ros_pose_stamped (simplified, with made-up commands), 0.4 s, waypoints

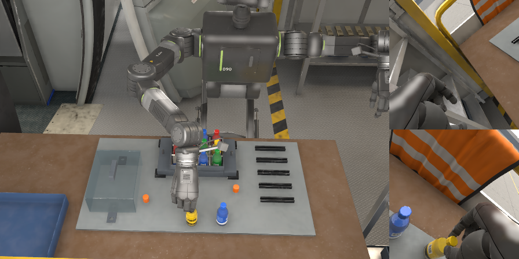R 722 -160 104, 6 0 -100, 100 0 6, 3, tips 15 33 125, 16 57 126, 7 43 72, -10 40 64, -21 39 58. L 402 432 211, 6 0 -100, -100 1 -6, 20, tips 15 -22 124, 15 -72 126, 7 -43 74, -10 -40 66, -21 -39 59. Base. Camera 1336 -132 1087, -69 -2 -73, -3 100 0
right_pose: {position: {x: 0.7220, y: -0.1602, z: 0.1045}, orientation: {x: 0.705, y: 0.708, z: 0.020, w: 0.022}}
right_gripper: {position: 0.0026}
right_thumb: {thumb_x: 0.0149, thumb_y: 0.0328, thumb_z: 0.1245}
right_index: {index_x: 0.0160, index_y: 0.0573, index_z: 0.1256}
right_middle: {middle_x: 0.0066, middle_y: 0.0435, middle_z: 0.0720}
right_ring: {ring_x: -0.0098, ring_y: 0.0404, ring_z: 0.0642}
right_little: {little_x: -0.0212, little_y: 0.0394, little_z: 0.0575}
left_pose: {position: {x: 0.4021, y: 0.4317, z: 0.2110}, orientation: {x: -0.705, y: 0.709, z: -0.022, w: 0.020}}
left_gripper: {position: 0.0204}
left_thumb: {thumb_x: 0.0154, thumb_y: -0.0222, thumb_z: 0.1241}
left_index: {index_x: 0.0154, index_y: -0.0719, index_z: 0.1257}
left_middle: {middle_x: 0.0066, middle_y: -0.0433, middle_z: 0.0737}
left_ring: {ring_x: -0.0098, ring_y: -0.0404, ring_z: 0.0659}
left_little: {little_x: -0.0210, little_y: -0.0394, little_z: 0.0594}
base: {forward: 0.0000, left: 0.0000, turn_left: 0.000}

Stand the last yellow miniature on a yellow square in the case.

right_pose: {position: {x: 0.6982, y: -0.1610, z: 0.1296}, orientation: {x: 0.732, y: 0.680, z: 0.020, w: 0.020}}
right_gripper: {position: 0.0002}
right_thumb: {thumb_x: 0.0168, thumb_y: 0.0480, thumb_z: 0.1195}
right_index: {index_x: 0.0189, index_y: 0.0433, index_z: 0.1206}
right_middle: {middle_x: 0.0066, middle_y: 0.0435, middle_z: 0.0681}
right_ring: {ring_x: -0.0098, ring_y: 0.0403, ring_z: 0.0599}
right_little: {little_x: -0.0205, little_y: 0.0394, little_z: 0.0546}
left_pose: {position: {x: 0.4020, y: 0.4318, z: 0.2111}, orientation: {x: -0.705, y: 0.709, z: -0.022, w: 0.021}}
left_gripper: {position: 0.0203}
left_thumb: {thumb_x: 0.0154, thumb_y: -0.0223, thumb_z: 0.1241}
left_index: {index_x: 0.0159, index_y: -0.0718, index_z: 0.1249}
left_middle: {middle_x: 0.0065, middle_y: -0.0435, middle_z: 0.0735}
left_ring: {ring_x: -0.0098, ring_y: -0.0404, ring_z: 0.0654}
left_little: {little_x: -0.0217, little_y: -0.0394, little_z: 0.0589}
base: {forward: 0.0001, left: 0.0001, turn_left: 0.000}
